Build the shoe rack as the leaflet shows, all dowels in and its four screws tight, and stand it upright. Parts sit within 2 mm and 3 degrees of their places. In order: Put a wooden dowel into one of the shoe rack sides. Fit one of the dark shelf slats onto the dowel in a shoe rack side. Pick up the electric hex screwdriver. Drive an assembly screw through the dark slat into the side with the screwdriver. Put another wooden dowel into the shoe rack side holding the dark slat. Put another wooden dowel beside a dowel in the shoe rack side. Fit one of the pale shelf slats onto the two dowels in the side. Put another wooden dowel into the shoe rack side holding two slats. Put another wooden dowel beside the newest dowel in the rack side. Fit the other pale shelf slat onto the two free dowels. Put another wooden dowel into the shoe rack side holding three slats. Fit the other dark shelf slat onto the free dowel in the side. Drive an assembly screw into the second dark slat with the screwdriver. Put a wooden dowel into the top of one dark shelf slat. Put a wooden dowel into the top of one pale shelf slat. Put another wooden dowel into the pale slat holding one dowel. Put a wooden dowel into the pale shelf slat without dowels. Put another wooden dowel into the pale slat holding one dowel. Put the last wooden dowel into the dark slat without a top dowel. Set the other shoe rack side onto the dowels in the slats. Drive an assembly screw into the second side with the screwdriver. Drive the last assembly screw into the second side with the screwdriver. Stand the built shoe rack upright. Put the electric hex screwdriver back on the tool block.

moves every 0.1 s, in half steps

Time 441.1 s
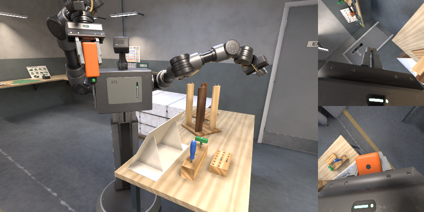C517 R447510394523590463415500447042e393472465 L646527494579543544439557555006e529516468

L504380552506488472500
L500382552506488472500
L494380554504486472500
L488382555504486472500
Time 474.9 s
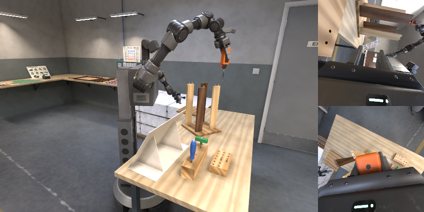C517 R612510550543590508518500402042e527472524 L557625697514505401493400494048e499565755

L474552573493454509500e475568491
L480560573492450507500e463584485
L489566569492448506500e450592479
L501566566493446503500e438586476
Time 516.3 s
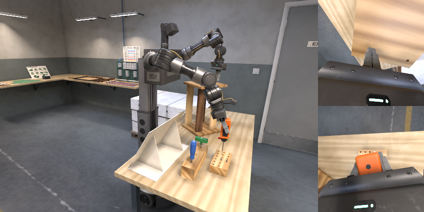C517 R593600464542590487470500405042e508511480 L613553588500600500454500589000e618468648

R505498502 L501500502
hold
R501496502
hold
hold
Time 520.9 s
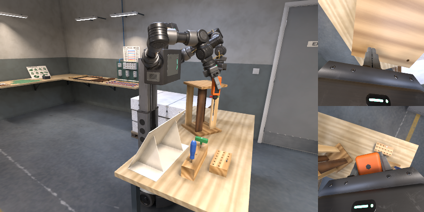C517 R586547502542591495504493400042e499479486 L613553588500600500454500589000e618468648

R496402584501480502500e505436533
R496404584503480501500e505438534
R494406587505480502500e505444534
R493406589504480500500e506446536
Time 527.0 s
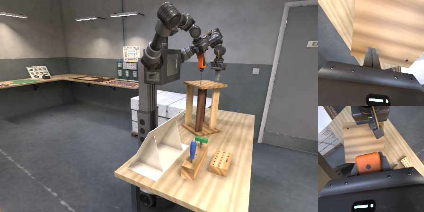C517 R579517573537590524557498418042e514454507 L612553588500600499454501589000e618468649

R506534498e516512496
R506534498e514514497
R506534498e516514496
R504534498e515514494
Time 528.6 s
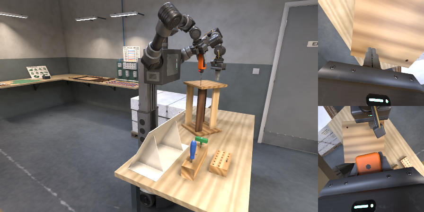C517 R579520573537590524558498419042e515455506 L612553588500600499454501589000e618468649

R506538498
hold
R506538498
hold
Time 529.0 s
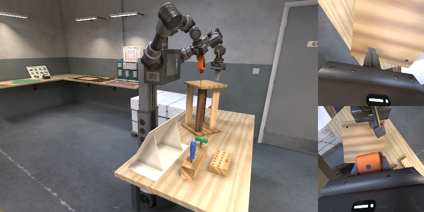C517 R579520573537590524558498419042e515455506 L612553588500600499454501589000e618468649

hold
R506536498
R506536498
R506536498
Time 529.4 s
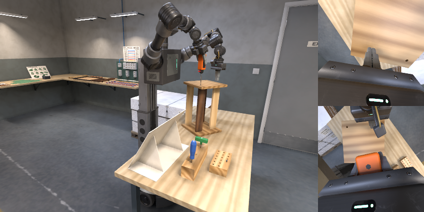C517 R579521573537590524558498419042e516455506 L612553588500600499454501589000e618468649

hold
hold
hold
hold
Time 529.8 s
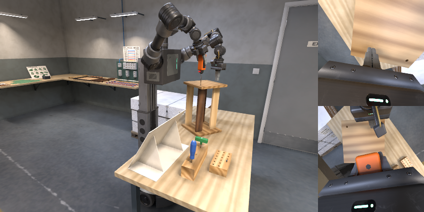C517 R579521573537590524559498419042e516456506 L612553588500600499454501589000e618468649

R506532498
hold
hold
hold
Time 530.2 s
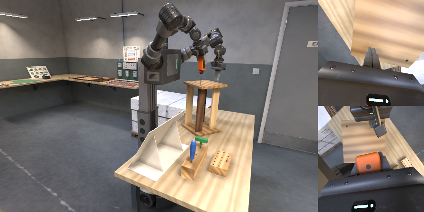C517 R579522573537590524559498419042e516456506 L612553588500600499454501589000e618468649

hold
hold
hold
hold
R505520496
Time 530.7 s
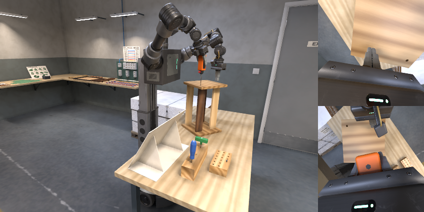C517 R579522573536590525560498420042e516456506 L612553588500600499454501589000e618468649

R505512496
R506502498
R503488497
R503466490
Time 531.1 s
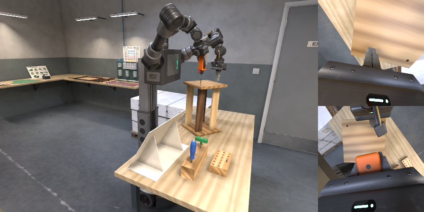C517 R580522573535590526559500420042e516456506 L613553588500600500454500589000e618468649

R504444477
R503450449
R505474422499502498500e456512473
R511496396e455524464
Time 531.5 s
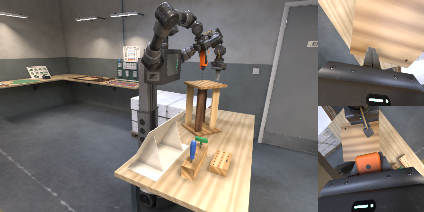C517 R581514566536590524555500417042e509456503 L613553588500600499454501589000e618468649

R518510385
R521526381
R521538388
R521550394
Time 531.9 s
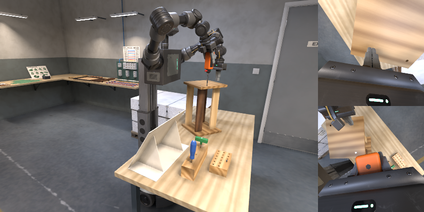C517 R585518541536590525555501416042e503464495 L613553587500600500454500589000e618468649

R521560398
R523568404e496542474
R524576406e501544476
R522580411e504546477
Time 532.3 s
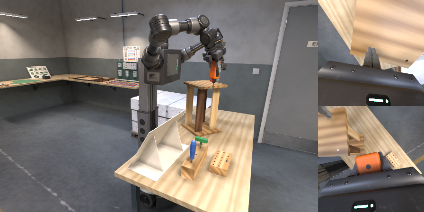C517 R589531521536590525555501416042e502473490 L613553588500600499454500589000e618468649

R521584414e509548479
R520586418e514548481
R519588421e515548483
R518592423499498498500e518546486
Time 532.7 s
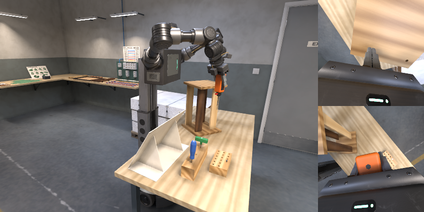C517 R592546506536590525555501416042e505483486 L613553588500600499454500589000e618468649

R518594423
R517592426
R517592426
R515594427
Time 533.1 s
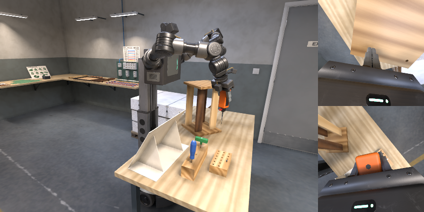C517 R596567488536590525556501417042e509493483 L613553588500600500454500589000e618468649

R513594427
R514594429
R513590432
R510582440
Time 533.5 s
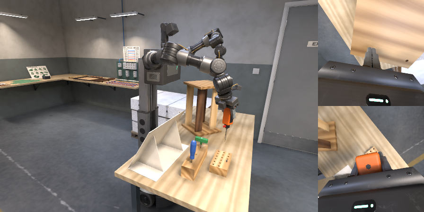C517 R598586473536590525556501417042e517504484 L613553588500600500454500589000e618468649

R509568449
R508550462
R506536474
R503522486
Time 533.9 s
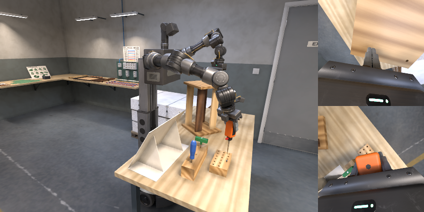C517 R600598465536590525556501417042e525513486 L613553588500600500454500589000e618468649

R501512491
hold
hold
R501498502
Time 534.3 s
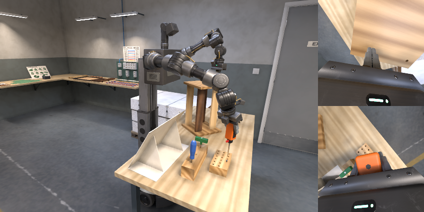C517 R600600463537590525556500417042e526515486 L613553588500600500454500589000e618468649

hold
hold
R498506501
R497516499498500501500
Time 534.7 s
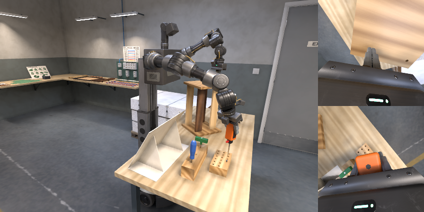C517 R600601463537590525556500417042e526516487 L613553588500600500454500589000e618468649

R497524499
R497524499
R497520499
R500514500
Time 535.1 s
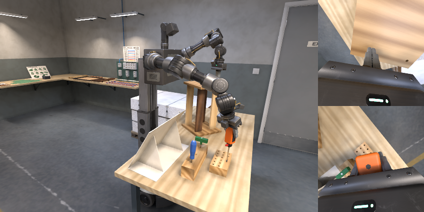C517 R600606463537590524556500417042e527519487 L613553588500600500454500589000e618468649

R498512501
R498514501
hold
R500508500
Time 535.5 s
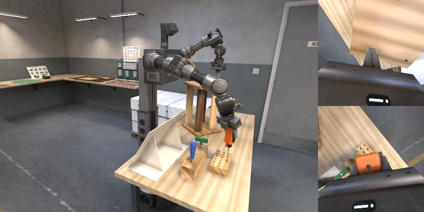C517 R599607463537590524556499417042e527520487 L612553588500600499454501589000e618468649

R499502498
R500494500
R500482500
R500470500
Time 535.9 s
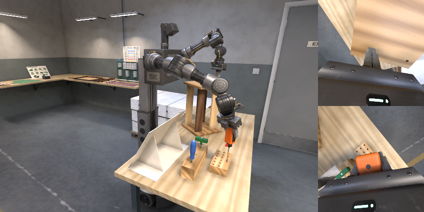C517 R600605463536590524555500417042e527519487 L613553587500600500454500589000e618468649

R498458501
R499452503
R501448502
R501452502
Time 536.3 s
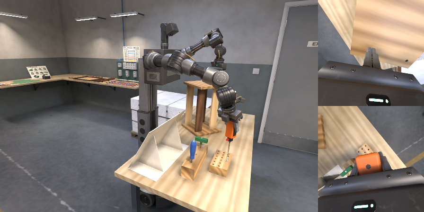C517 R599596463536590524555500417042e525514486 L613553588500600500454500589000e618468649

R500462500
R500470500
R498480501
R498484501
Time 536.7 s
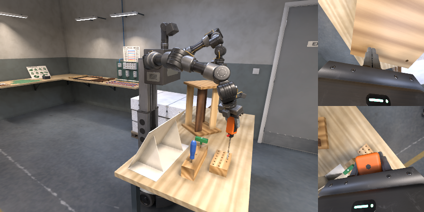C517 R599591463536590524555500417042e525510486 L613553588500600500454500589000e618468649

R499490503
hold
hold
hold
L501496508500498500500
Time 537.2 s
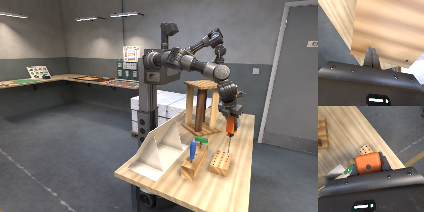C517 R600591463536590524556500417042e525509486 L613553588500600500454500589000e618468649

L505490517500496500500
L510480535500492500500
L514472550500488500500e503472549
L520468570500482500500e500460569
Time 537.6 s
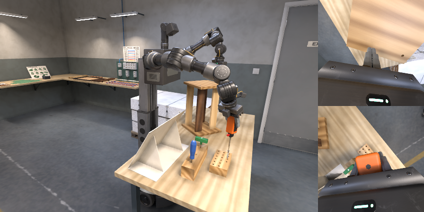C517 R600591463536590524556500417042e525509486 L615549595500600500448500585000e619465655

L526466584500478500500
L530468600500474500500
L534474609500470500500
L536488615500470500500e511494610
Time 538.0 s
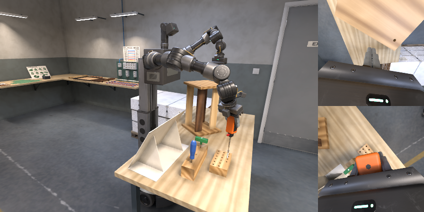C517 R599591463536590524556500417042e525509486 L621543615500600499433501574000e621460674

L537498617502470499500e499488608
L536512619503468501500e496498607
L534520614501468502500e501514603
L529530603500472500500
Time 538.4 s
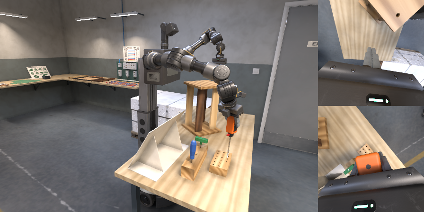C517 R599591463536590524556500417042e525509486 L629546637500600499419500558000e622461696

L527532588502478499500
R500498500 L521532567502484499500
L515526548500486500500
L508516531500490500500
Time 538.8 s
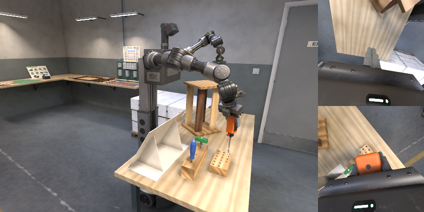C517 R600591463536590524556500417042e525509486 L633552650500600499413500549000e623466709

L505510522
L502504510502498499500
L500502504
hold
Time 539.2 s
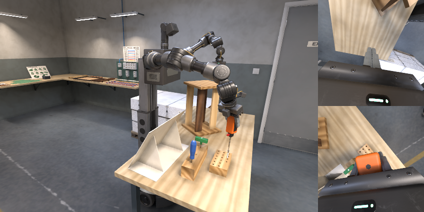C517 R599591463536590524556500417042e525509486 L633553652500600500412500547000e624468711

hold
R500492506
R502484516500498500500
R504472531500496500500
R505462543500496500500
